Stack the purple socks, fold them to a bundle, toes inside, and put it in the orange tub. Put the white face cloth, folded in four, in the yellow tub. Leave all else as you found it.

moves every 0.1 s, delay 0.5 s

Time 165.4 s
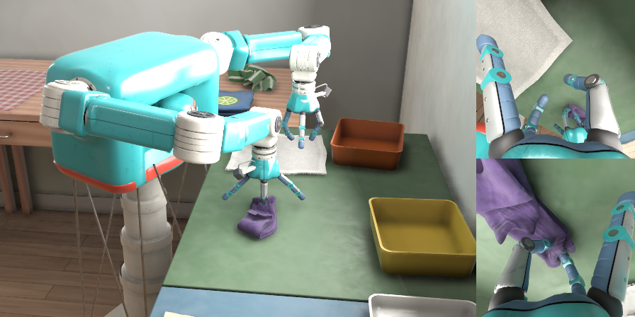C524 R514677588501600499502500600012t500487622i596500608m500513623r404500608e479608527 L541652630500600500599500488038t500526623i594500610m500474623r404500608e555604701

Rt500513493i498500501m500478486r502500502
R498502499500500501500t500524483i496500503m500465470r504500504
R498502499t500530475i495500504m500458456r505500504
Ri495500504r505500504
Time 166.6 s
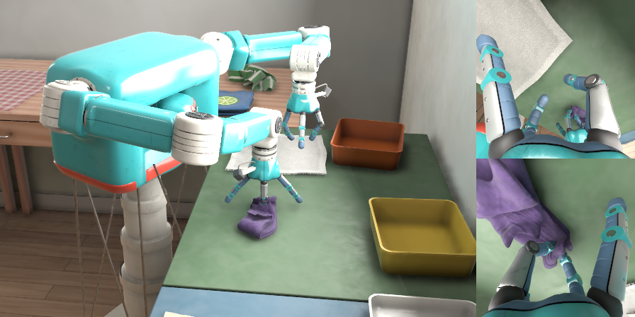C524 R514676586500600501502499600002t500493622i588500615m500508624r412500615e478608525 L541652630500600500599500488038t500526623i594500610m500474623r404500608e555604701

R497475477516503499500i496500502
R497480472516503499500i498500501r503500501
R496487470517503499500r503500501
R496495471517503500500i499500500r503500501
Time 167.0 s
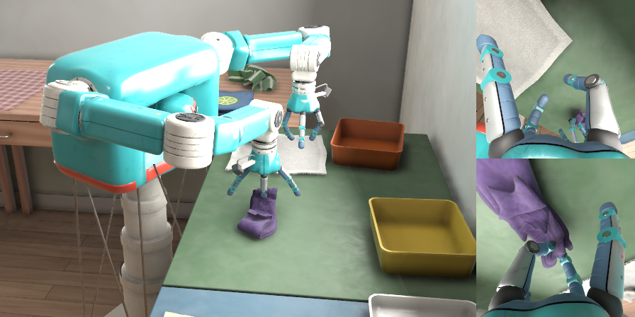C524 R514667583501599512504488599002t500493622i581500620m500508624r418500619e475606518 L541652630500600500599500488038t500526623i594500610m500474623r404500608e555604701

R496503470516503500500
R497510472515502500500i499500500
R496514476512502500500i499500500
R497515482509502500500
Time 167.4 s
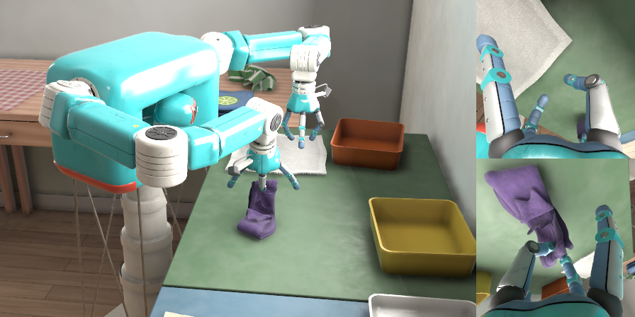C524 R513658573504594535507465593002t500494622i577500621m500509624r422500621e464608503 L541652629500600500599500488038t500526623i594500610m500474623r404500608e555604701

R498516486507501500500e486513495
R498514489505500500500t500527477
R498509493
R499505497501501500500
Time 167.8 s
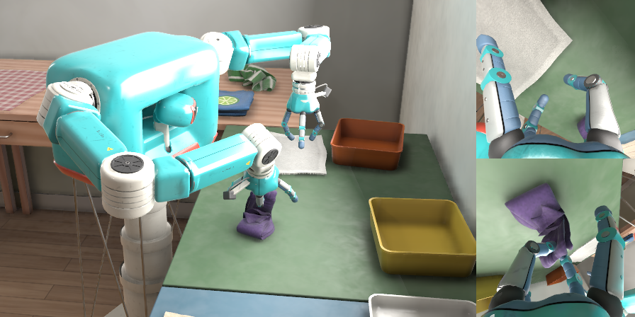C524 R512660561505583556511444582001t500494621i576500622m500509624r424500621e450617492 L541652629500600500599500488038t500526623i594500610m500474623r404500608e555604701

hold
R499499500
hold
hold
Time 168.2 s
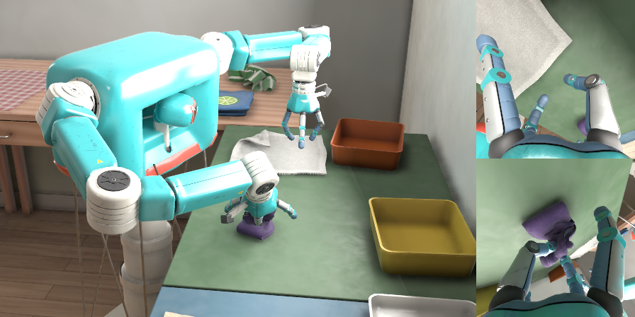C524 R511667555506577564512436576001t500494621i575500622m500509624r424500622e443623489 L541652629500600500599500488038t500526623i594500610m500474623r404500608e555604701

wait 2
Lt500506503i499500501m500494502r503500503
Lt500521505i492500506m500478504r510500508
Lt500537503i484500511m500463502r518500513
Lt500536498i481500511m500460498r520500512
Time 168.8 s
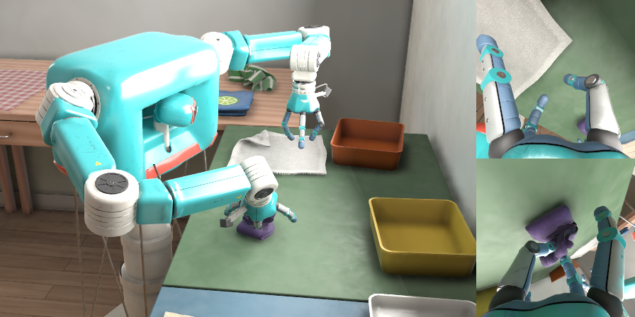C524 R511667554506577564512436576001t500494621i575500622m500509624r424500622e442624489 L541652630500600500599500488038t500526623i594500610m500474623r404500608e555604701

Lt500527495i485500507r515500508
hold
Li497500501
Lm500498499
hold
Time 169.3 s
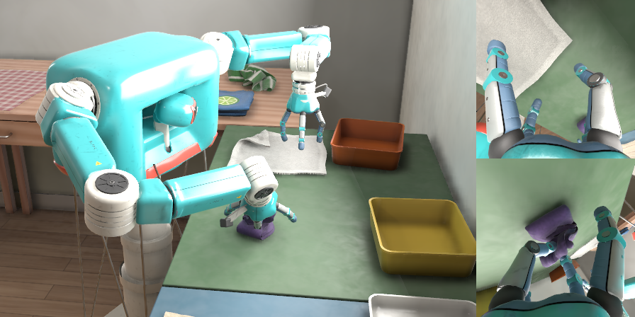C524 R511667554506577564512436576001t500494621i575500622m500509624r424500622e442624489 L541652630500600500599500488092t500553628i584500618m500448628r415500617e555604701

hold
Rt500523480i502500499m500461461r498500499
R499498500t500508492i510500495m500479482r491500495
R499497499t500488500i513500493m500505496r487500493 L499498499
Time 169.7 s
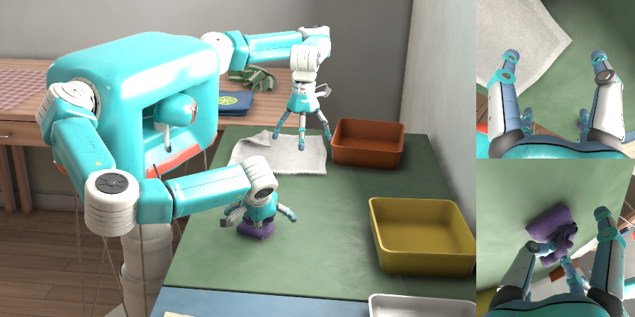C524 R511667554506577564512436576001t500494621i575500622m500509624r424500622e442624489 L541652630500600500599500488126t500572623i573500623m500428624r426500623e555604701

R499496499t500481502i516500490m500516499r484500490 L497499496
R500494498t500480503i513500491m500519501r487500491 L493499486500499500500
R500491497t500488502i509500493m500515502 L488499474
R499484493t500497501m500506501r496500496 L483499463
R498476489t500501500 L479500456
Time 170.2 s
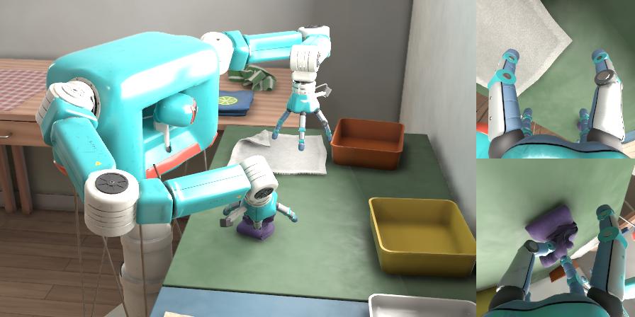C524 R511667554506577564512436576003t500493620i581500619m500509623r420500619e442624489 L541652629500600500599500488126t500573623i573500623m500427624r427500623e555604701

R495473484496498499500r499500499 L478500453
R491476481492496498500 L479500454
R485481476486494497500 L478500454
R480487471480491497500 L478499454500499500500
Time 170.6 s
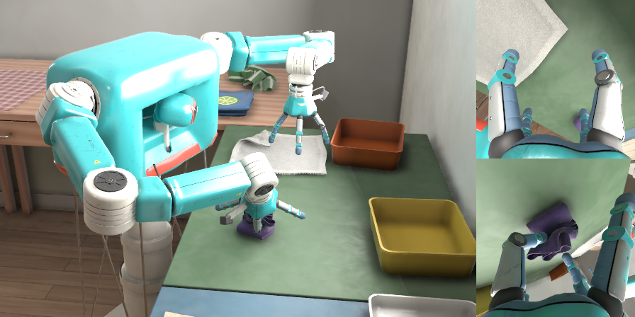C524 R511665553506577564512436576039t500473623i596500609m500525623r405500610e442623489 L537652621500600500599500489126t500573623i573500623m500427624r427500623e557605693

R478490469477489497500 L478499454
R478491469477489498500e488472494 L479500454
R477492470477489499500 L479500454
R477492470477488500500 L479499454499500501500
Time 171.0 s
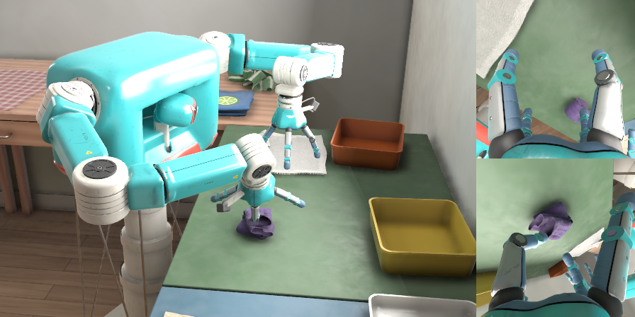C524 R508655545506582558508442581038t500474623i596500609m500526623r404500608e439616486 L528652601500600500599500489126t500573623i573500623m500427624r427500623e560609668

R481493474481490501500 L479499455
R485494480485492501500 L481500458
R491496488491495500500 L485500467500499500500
R496498496496498500500 L489499479
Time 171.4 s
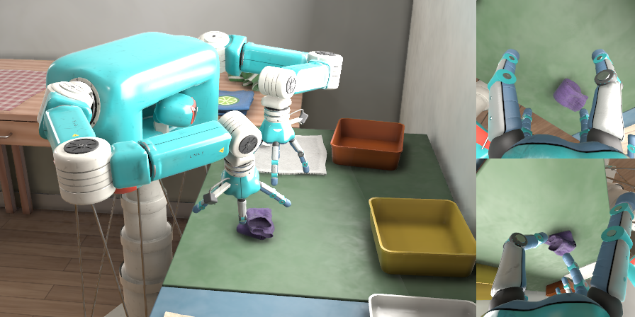C524 R499651531503596528492473596038t500474623i596500609m500526623r404500608e434605483 L519653580501600501599500490126t500573623i573500623m500427624r427500623e555609646

L495499491
hold
hold
L499498501
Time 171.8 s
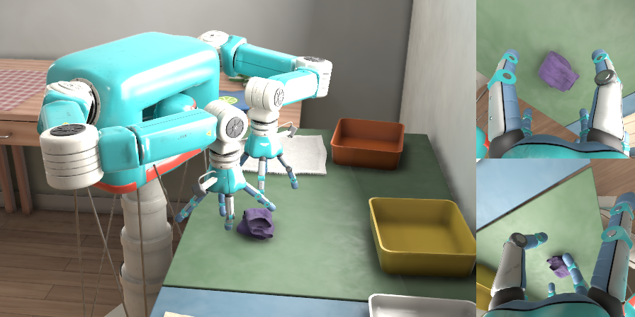C524 R492649520500600502479498598038t500474623i596500609m500526623r404500608e430598481 L511653561500600500599500490126t500573623i573500623m500427624r427500623e545608627

R499498500
hold
hold
L499498501
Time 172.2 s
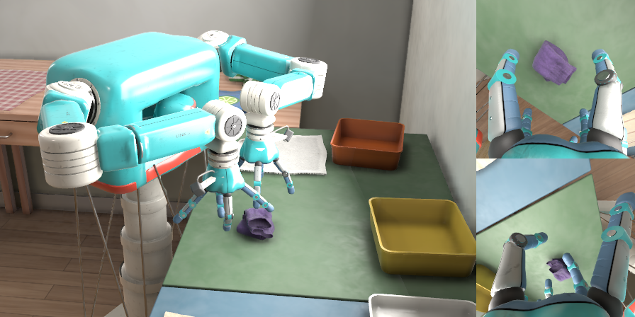C524 R491649519500600500478500598038t500474623i596500609m500526623r404500608e429597481 L510654557500600501600500491126t500573623i573500623m500427624r427500623e541607622

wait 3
L499506501
L499514503
L499524505499501500500
L500530505
L500533504
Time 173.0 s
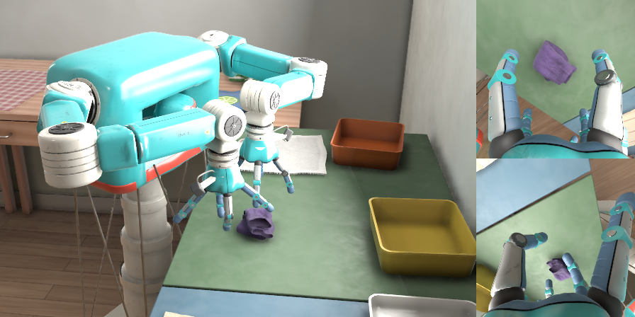C524 R491649519500600500478500598038t500474623i596500609m500526623r404500608e429597481 L509653557500600500600500491126t500573623i573500623m500427623r427500623e541607622

L499531502
L499528500
L500523500500500499500
L499516501
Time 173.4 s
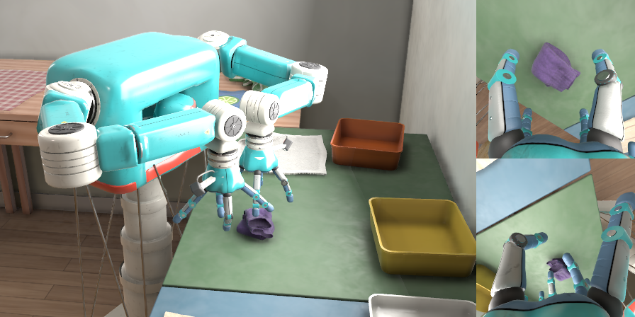C524 R491649519500600500478500598038t500474623i596500609m500526623r404500608e429597481 L509661559500600500599500490126t500573623i573500623m500427624r427500623e542611623

L499508501
L499503500
hold
hold
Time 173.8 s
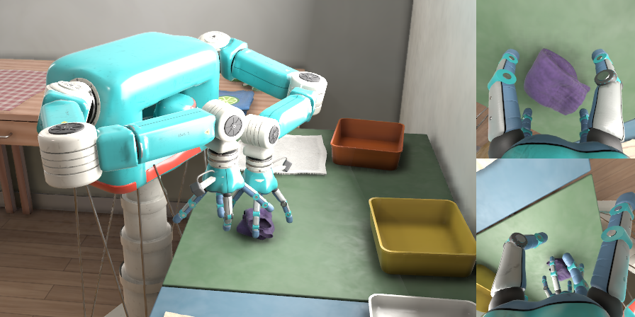C524 R491649519500600500478500598038t500474623i596500609m500526623r404500608e429597481 L509675559500600500599500490126t500573623i573500623m500427624r427500623e542618625

hold
Lt500491500i491500500m500508499r509500500
Lt500487500i487500500m500512499r513500500
Lt500488500i488500500m500511499r512500500
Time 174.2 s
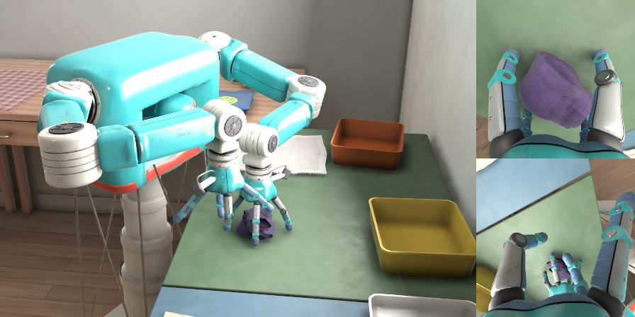C524 R491649519500600500478500598038t500474623i596500609m500526623r404500608e429597481 L509679559500600500599500489126t500573623i573500623m500427623r427500623e541621625

Lt500492500i489500500m500511500r511500500
Lt500494500i488500500m500512500r512500500
Lt500495500i488500500m500512500r512500500
Lt500495500i489500500m500512500r511500500
Lt500494500i488500500m500512500r512500500
Lt500493500i488500500m500512500r512500500
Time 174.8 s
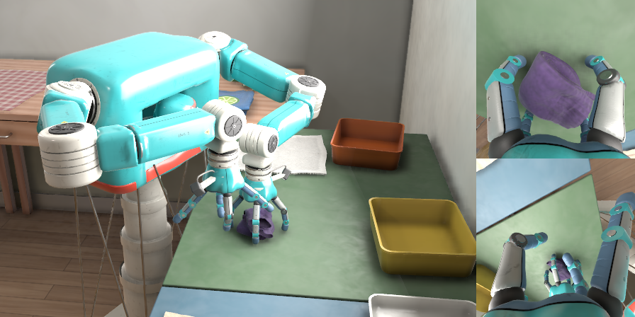C524 R491649519500600500478500598038t500474623i596500609m500526623r404500608e429597481 L509679559500600500599500489109t500561623i561500623m500439623r439500623e541621625

Lt500491500i495500500m500505500r506500500
Lt500491500i495500500m500505500r505500500
Lt500491500i496500500r504500500
Lt500497499i493500499m500507499r507500499
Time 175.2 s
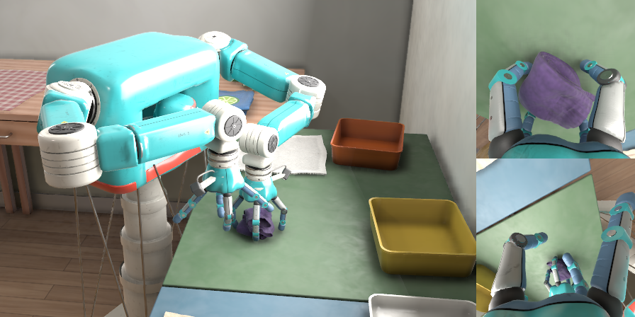C524 R491649519500600500478500598038t500474623i596500609m500526623r404500608e429597481 L509679559500600500599500489089t500554623i548500623m500452623r452500623e541621625

Lt500486497i476500493m500524493r524500493
Lt500481495i469500489m500531489r531500489
Li476500491m500524491r524500491
Lt500493499i491500498m500509498r509500498
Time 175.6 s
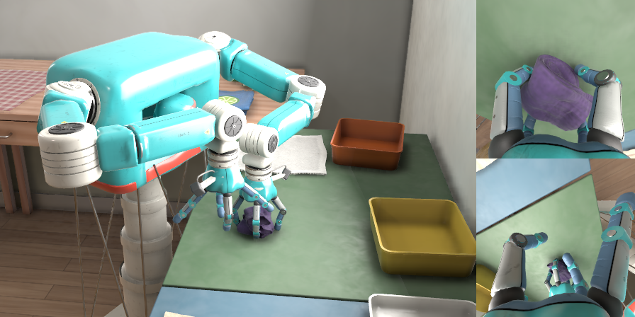C524 R491649519500600500478500598038t500474623i596500609m500526623r404500608e429597481 L509679559500600500599500489068t500543623i539500623m500462623r461500623e541621625

Lt500503502i503500504m500497504r497500504
Lt500508504i508500506m500492506r492500506
Lm500494504r494500504
Lt500503502i503500502m500497502
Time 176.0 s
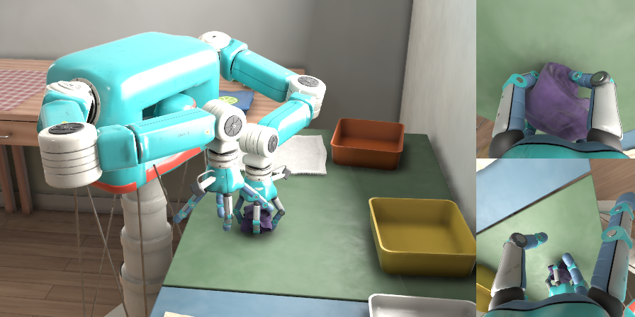C524 R491649519500600500478500598038t500474623i596500609m500526623r404500608e429597481 L509679559500600500599500489036t500530621i520500619m500480619r480500619e541621625

hold
Lt500499500r501500500
Li499500500m500501500
hold
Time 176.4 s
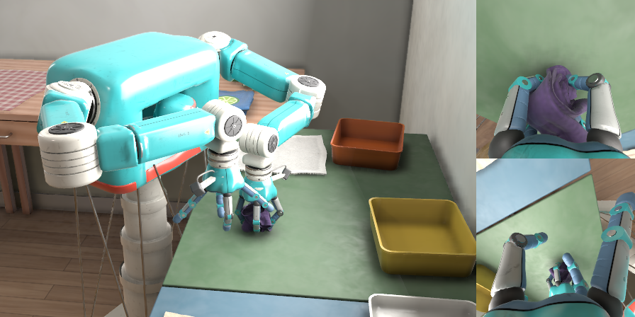C524 R491649519500600500478500598038t500474623i596500609m500526623r404500608e429597481 L509679559500600500599500489036t500529622i520500622m500480622r479500622e541621625

L500496501
L500492501t500499500i499500500r501500500
L500484501
L501476503
L506471510500499500500i499500500r501500500
L513470519500497500500
L521470528500496500500t500499500
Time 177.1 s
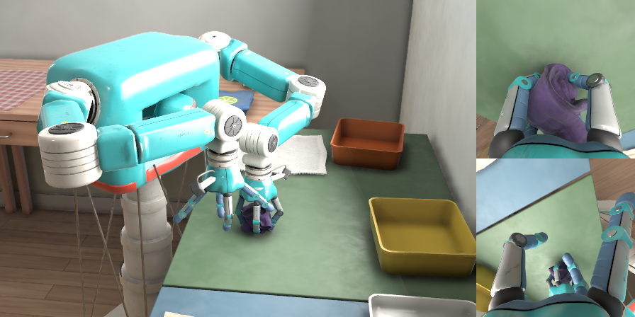C524 R491649519500600500478500598038t500474623i596500609m500526623r404500608e429597481 L509678559500600500599500489037t500530623i522500623m500479623r478500623e541621625

L525471534500496500500m500501500r502500500
L528473538501496500500i499500499
L530476540501495500500i498500500
L532482543500495500500m500501500
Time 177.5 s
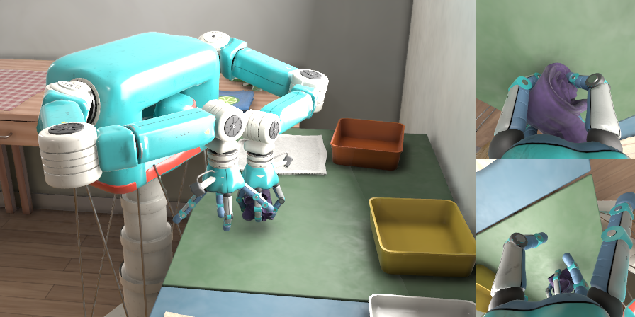C524 R491649519500600500478500598038t500474623i596500609m500526623r404500608e429597481 L511669561500600500600500490037t500529623i522500623m500479623r478500623e543616626

L535489546500494500500
L536495548501494500500t500499500m500502500
L537498549501494500500
L537499549500494500500
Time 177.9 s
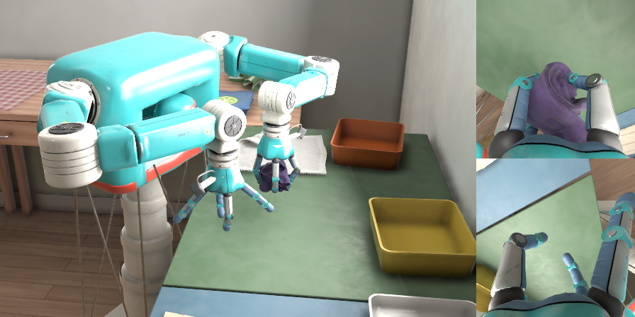C524 R491649519500600500478500598038t500474623i596500609m500526623r404500608e429597481 L521658575500600500600500496036t500528623i521500623m500479623r479500623e553610640

L536498549500494500500t500499500r502500500
L537498549500494500500i498500499r502500499
L537499548500494500500
L537499549501494500500r502500499
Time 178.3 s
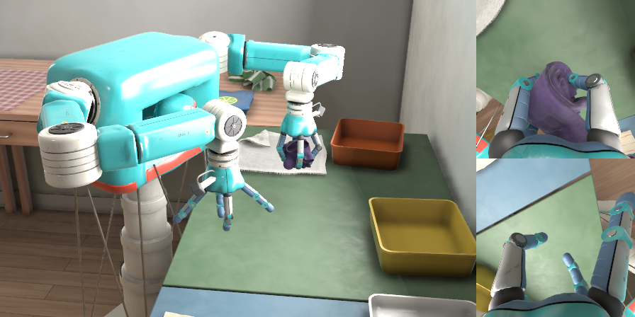C524 R491649519500600500478500598038t500474623i596500609m500526623r404500608e429597481 L536653595500600500600500505035t500528623i520500623m500480623r480500623e559607663

L537498549501494499500m500502500
L537498549500494499500
L537498549500493500500
L537499549500493500500
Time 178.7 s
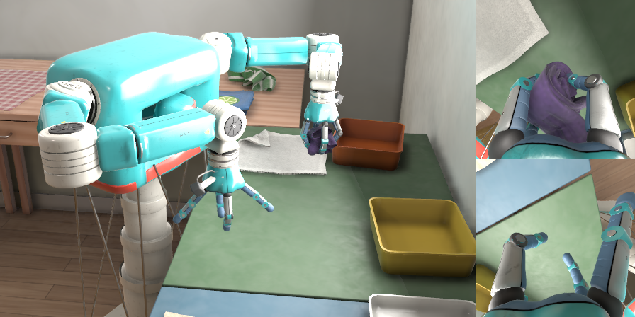C524 R491649519500600500478500598038t500474623i596500609m500526623r404500608e429597481 L553652616500600500599500514033t500527623i520500623m500481623r480500623e558605688

L537499549500494499500t500499500
L535501546500495499500
L531506541500495500500
L525514533500496500500i498500500r502500500
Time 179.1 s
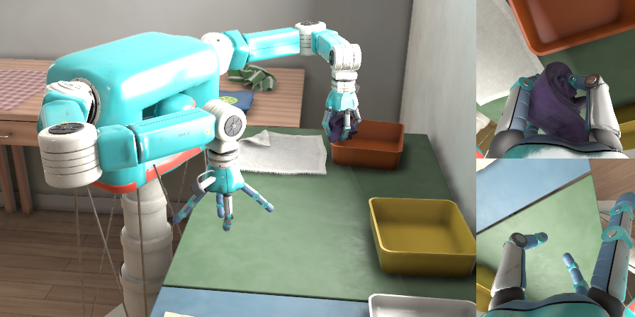C524 R491649519500600500478500598038t500474623i596500609m500526623r404500608e429597481 L569653637500600500597500523033t500527623i519500623m500481623r481500623e551601708

L517523523
L509529513
L504532505t500499500
L501530502
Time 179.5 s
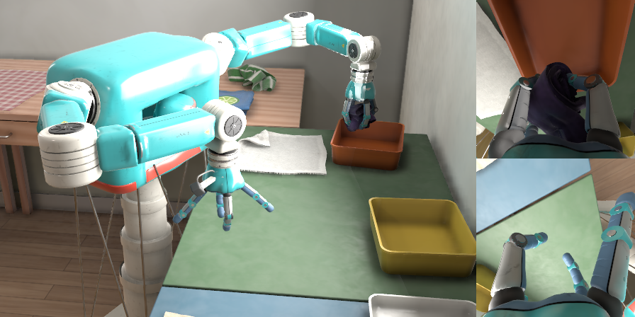C524 R491649519500600500478500598038t500474623i596500609m500526623r404500608e429597481 L585653659500600500595500532032t500526623i519500623m500481623r481500623e544597719

L500526501m500502499
L500518500r502500499
L500510500i498500499
L499504500
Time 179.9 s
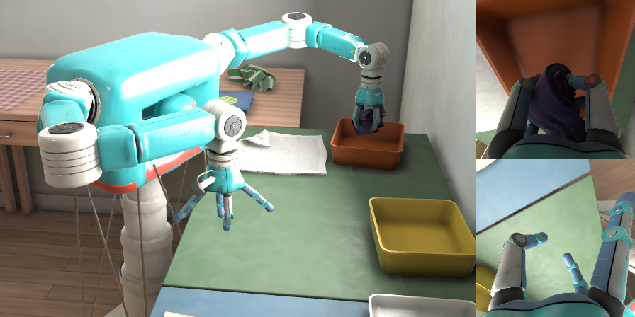C524 R491649519500600500478500598038t500474623i596500609m500526623r404500608e429597481 L593663669499600500593501536032t500526623i519500623m500481623r481500623e543600721

hold
Lr502500500
hold
hold
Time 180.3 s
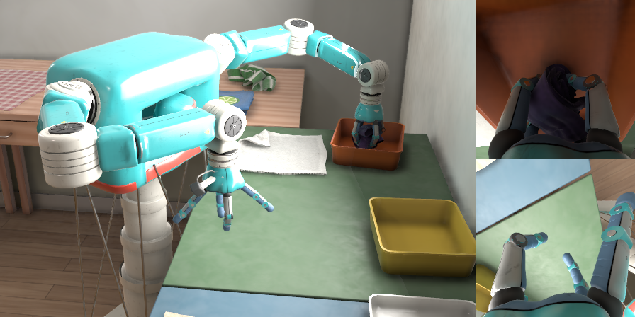C524 R491649519500600500478500598038t500474623i596500609m500526623r404500608e429597481 L594674670500600500593500536031t500526623i519500623m500482623r481500623e544605720

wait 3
Li501500500m500500501r500500499
Lt500508501i511500502m500489502r489500501
Lt500519500i525500501m500475501r475500501
Lt500523500i529500500m500470500r471500500
Lt500517499i523500499m500477499r478500499
Lm500487498
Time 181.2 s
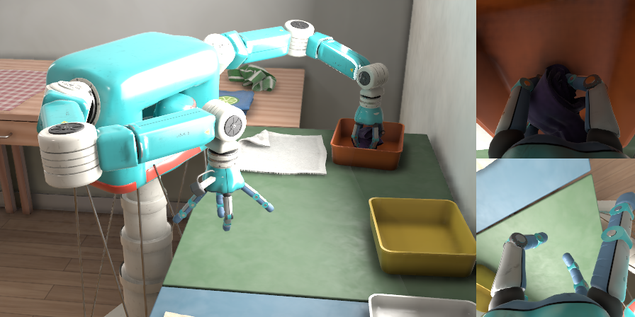C524 R491649519500600500478500598038t500474623i596500609m500526623r404500608e429597481 L594676670500600500593500536030t500526623i518500623m500482623r482500623e544605720

hold
hold
hold
L499498500
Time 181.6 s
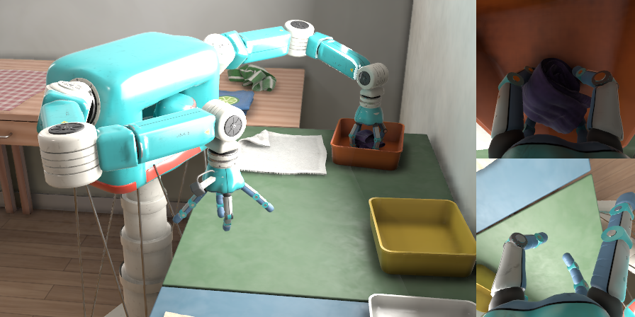C524 R491649519500600500478500598038t500474623i596500609m500526623r404500608e429597481 L594676670500600500593500536074t500545624i542500624m500458625r458500624e544605720

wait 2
L500498501
hold
L499498500
L499498500
L500497500
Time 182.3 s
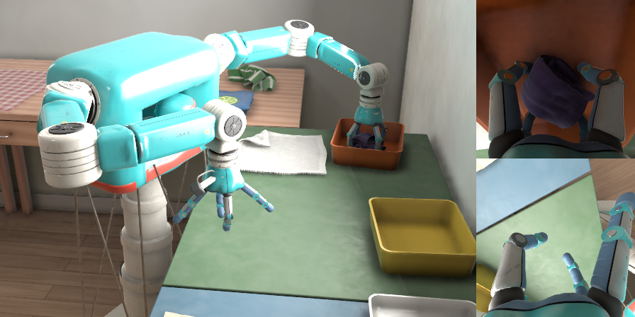C524 R491649519500600500478500598038t500474623i596500609m500526623r404500608e429597481 L594676670500600500593500536088t500550623i550500623m500450623r450500623e544605720

L500495500
L499491500
L499483501
L499475501
L499469500
L499464500
L498459500
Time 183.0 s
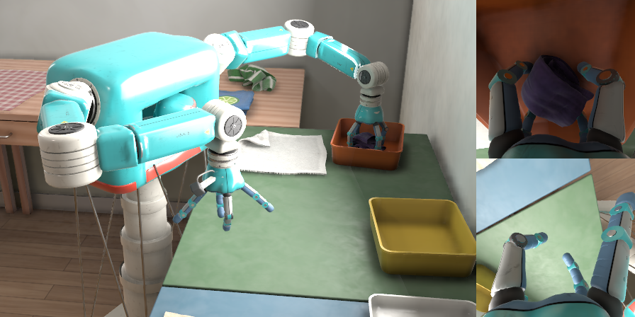C524 R491649519500600500478500598038t500474623i596500609m500526623r404500608e429597481 L594675670500600500593500536088t500550623i550500623m500450623r450500623e544605720

L498459501
L499467501500500499500
L500478501e499489499
L499490500e500494499
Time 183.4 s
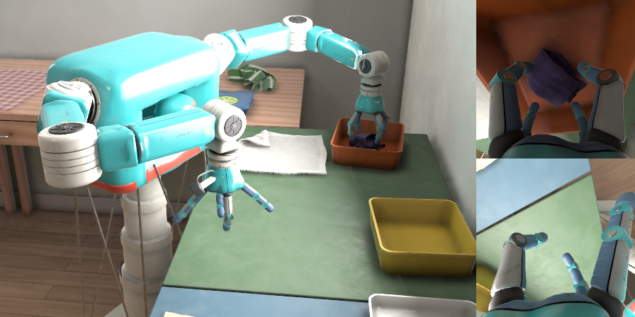C524 R491649519500600500478500598038t500474623i596500609m500526623r404500608e429597481 L594665670500600500593500536088t500550623i550500623m500450623r450500623e543601721

hold
hold
hold
hold
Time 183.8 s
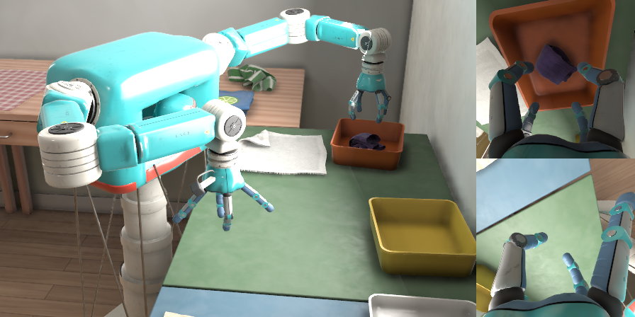C524 R491649519500600500478500598038t500474623i596500609m500526623r404500608e429597481 L594648670501600500593499536088t500550623i550500623m500450623r450500623e542594722

Lr499500500
Lt500502501i505500500m500498501r494500500
Lt500509502i519500499m500491502r481500499
Lt500515501i530500494m500484501r470500494
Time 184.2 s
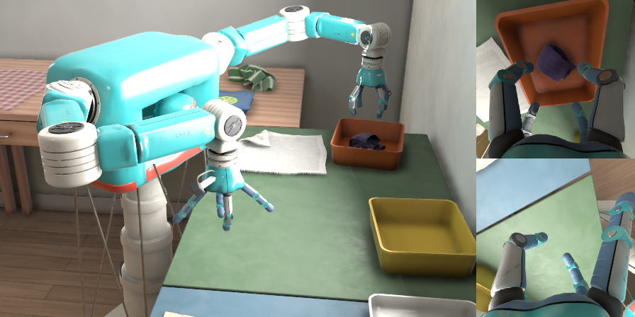C524 R491649519500600500478500598038t500474623i596500609m500526623r404500608e429597481 L593647670501600500593499536088t500550623i550500623m500450623r450500623e542594722

Lt500518499i534500490m500482499r466500490
Lt500511499i525500489m500486499r474500489
Lt500508499i515500491m500492499r485500491
Lt500503499i507500494r492500494
Li504500497r497500497
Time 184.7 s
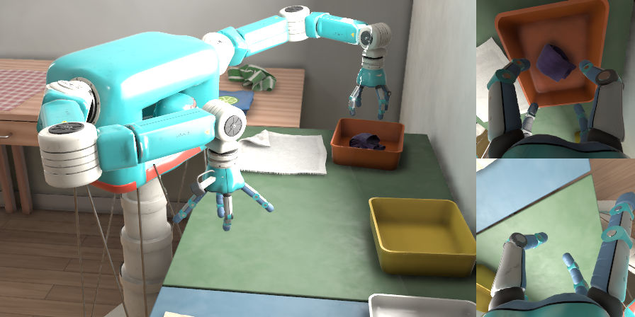C524 R491649519500600500478500598038t500474623i596500609m500526623r404500608e429597481 L593647670501600500593499536099t500556625i561500624m500444624r439500624e542594722

Lr498500498
Lr497500497 B500500504
Li503500497r498500498 B500500512
Li503500497r497500497 B500500524
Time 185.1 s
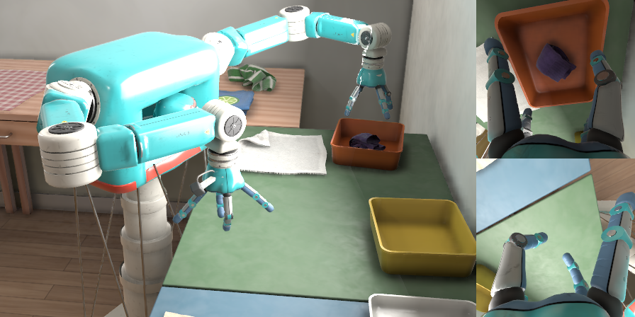C524 R491649519500600500478500598038t500474623i596500609m500526623r404500608e429597481 L593647670501600500593499536126t500572624i590500614m500427623r409500613e542594722

R499498502 L498498502i503500497 B500501535
L499498502i502500498 B500502544
R501499501 L500499501 B500503552
B500505560
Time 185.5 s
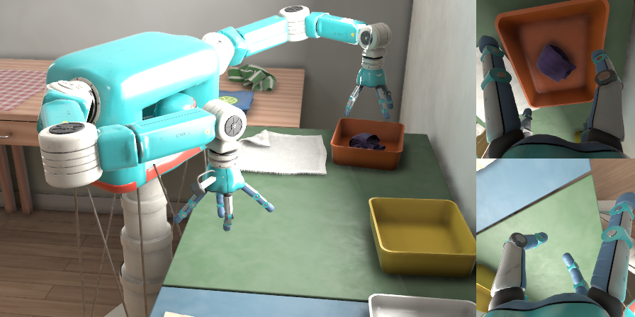C524 R492649519500600500478500597038t500474623i596500609m500526623r404500608e429597481 L593647670501600500593499536126t500572623i593500611m500427623r409500613e542594722

L500499501500499500500i502500498 B500506566
R500499500 B500508570
L500499501i502500498 B500511572
Li502500498 B500513576
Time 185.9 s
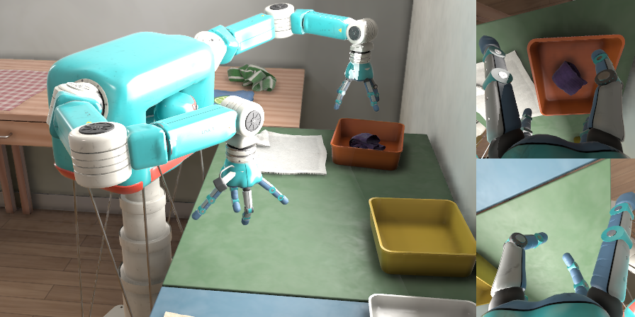C524 R502649526500600500467500594038t500474623i596500609m500526623r404500608e442597481 L586647687501600500589499546126t500572623i593500612m500427623r410500614e531594731

R500499501500499500500 B499516573
B499519570
Li504500497 B499521571
B499523569
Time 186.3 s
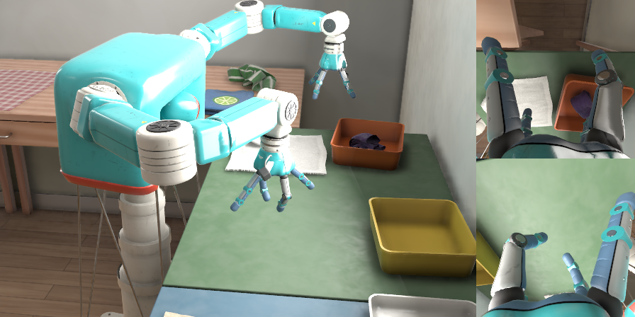C524 R520649540500600500448500586038t500474623i596500609m500526623r404500608e469597483 L569647715501600500577499564126t500572623i591500613m500427623r410500614e508594746

B499526563
Li503500497 B499528562
Li503500497 B500530558
Li503500497 B502532553
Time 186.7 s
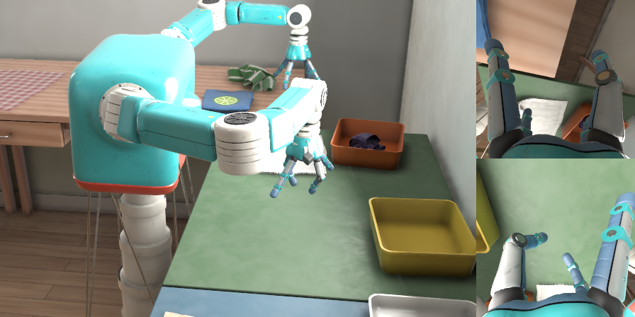C524 R537649560500600500429500570038t500474623i596500609m500526623r404500608e501597493 L543647741501600501560499580126t500572623i590500614m500427623r410500614e476594757

B504534544
B505536527
R500499499500501500500 L502499499 B505537506
L502498498500501500500 B504538499
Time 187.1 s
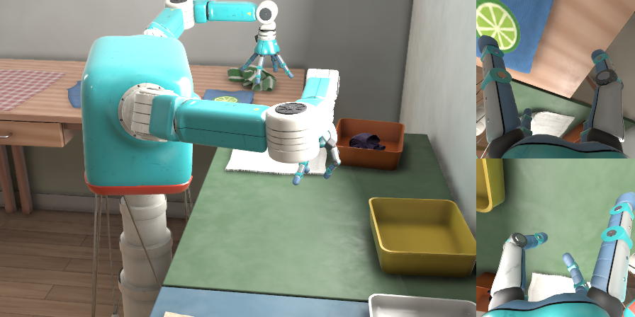C524 R545649577500600500418500557038t500474623i596500609m500526623r404500608e523597505 L520647757501600501545499590126t500572623i593500611m500427623r410500614e449594760

hold
L499499500
hold
hold
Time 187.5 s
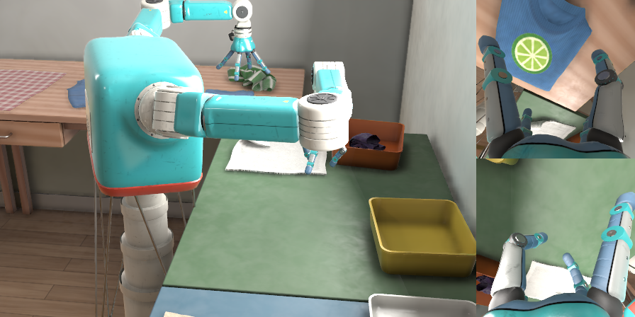C524 R550649590500600500411500546038t500474623i596500609m500526623r404500608e538597518 L503647765500600500533499594126t500572623i593500611m500427623r410500614e429594760

hold
hold
R497499504500499500500t500502499m500496499 L501500494500503500500t500491500m500509500r494500495 B500500500
R495500509500497500500t500510496i499500501m500485494r503500503 L505501487500506500500t500487500m500512500
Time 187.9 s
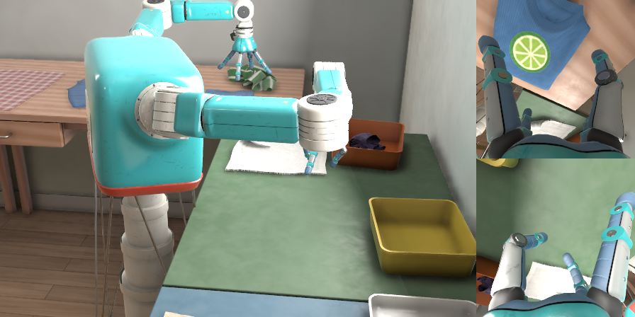C524 R550649589500600500412500547038t500474623i596500609m500526623r404500608e538597517 L503647765501600500534499594126t500572623i593500611m500427623r410500614e430594760

R489501517500494500500t500503499i501500499m500495498r501500500 L506502478500511500500t500488500m500510499
R488503521500493500500t500510496i499500501m500486494r503500502 L515505467500517500500t500492500m500509499r497500497
R487505525500492500500t500498502i501500499m500502502r499500499 L519507460500520500500t500494500m500510500
R484504528500491500500t500504499i499500501m500493498r499500499 L516507459500520500500t500495500m500511500
